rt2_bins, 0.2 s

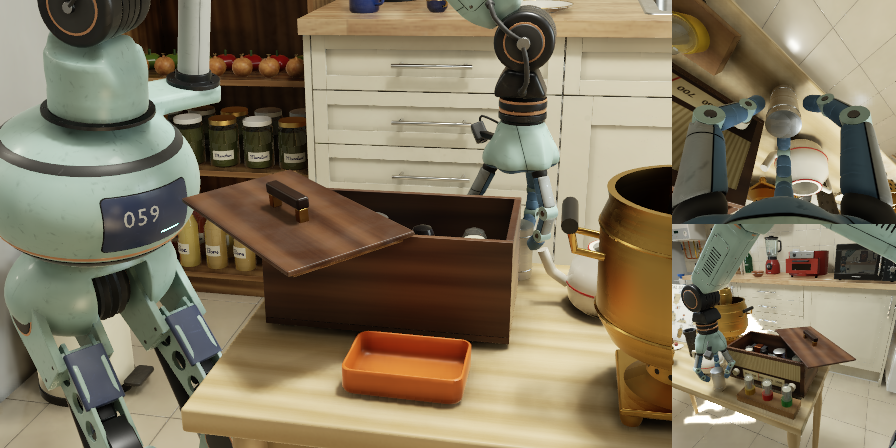R 502 269 781, 0 0 -100, 73 68 0, 50, tips 0 -33 147, 29 17 147, -29 17 146. Base. Camera 1137 -675 1209, -67 65 -35, 70 71 -3

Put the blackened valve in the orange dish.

0 128 128 134 128 128 128 165 128 128 128 128 128 128 129 128 128 128 128 128
